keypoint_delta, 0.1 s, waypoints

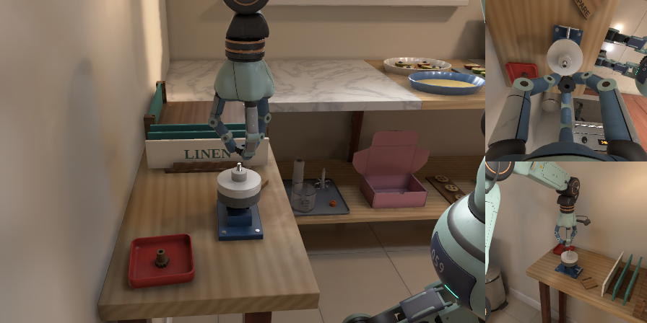R 6 292 604, 0 100 -1, 96 0 -26, 23, tips 0 -18 146, 16 10 146, -18 10 146. Base. Camera 456, 1 47 88, 100 -1 0

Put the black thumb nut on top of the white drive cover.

R493513512514500498486500508t500515492i480487488m518490491 B500500500
